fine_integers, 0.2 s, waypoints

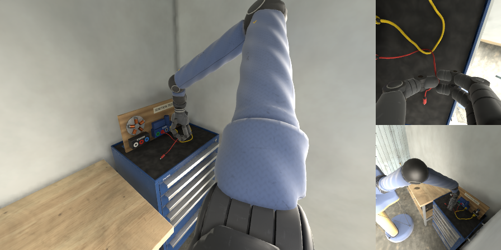R 501 -813 82, 0 0 -100, -99 10 0, 0, tips 0 -11 159, 15 6 160, -15 5 160. Base. Head -64 27. Camera 94 -92 603, 39 -80 -46, -90 -44 0
50072,-81252,8173,-21062,23284,-53,0,0,-1101,15859,1517,554,16034,-1517,497,15999,0,0,0,-11127,4703

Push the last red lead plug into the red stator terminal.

49329,-83278,4961,-20874,23485,-159,4,0,-669,15604,1517,205,15866,-1517,183,15837,-6,5,-1,-11124,4704
